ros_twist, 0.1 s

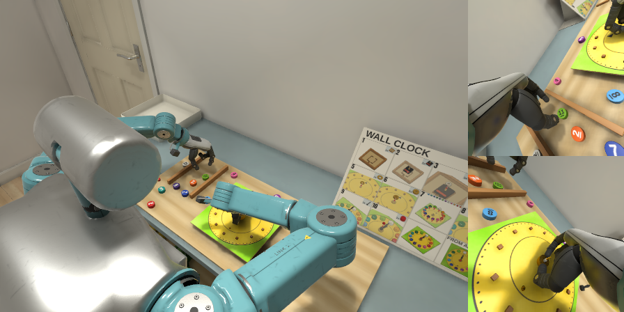R 478 -11 42, 0 0 -100, 99 17 0, 10, tips 19 29 107, 19 63 109, 7 45 63. L 556 234 81, 0 0 -100, -91 42 0, 21, tips 15 -22 124, 15 -72 126, 6 -44 74. Base. Camera -8 -421 801, 58 52 -62, 64 -77 -4

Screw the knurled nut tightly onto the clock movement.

right_twist: {linear: {x: -0.003, y: -0.004, z: -0.004}, angular: {x: 0.04, y: 0.02, z: -1.93}}
right_gripper: {position: 0.000}
right_thumb: {thumb_x: 0.000, thumb_y: 0.000, thumb_z: 0.000}
right_index: {index_x: 0.000, index_y: 0.000, index_z: 0.000}
right_middle: {middle_x: 0.000, middle_y: 0.000, middle_z: 0.000}
left_twist: {linear: {x: 0.000, y: 0.000, z: 0.000}, angular: {x: 0.00, y: 0.00, z: 0.00}}
left_gripper: {position: 0.021}
left_thumb: {thumb_x: 0.000, thumb_y: 0.000, thumb_z: 0.000}
left_index: {index_x: 0.000, index_y: 0.000, index_z: 0.000}
left_middle: {middle_x: 0.000, middle_y: 0.000, middle_z: 0.000}
cmd_vel: {linear: {x: 0.000, y: 0.000}, angular: {z: 0.00}}
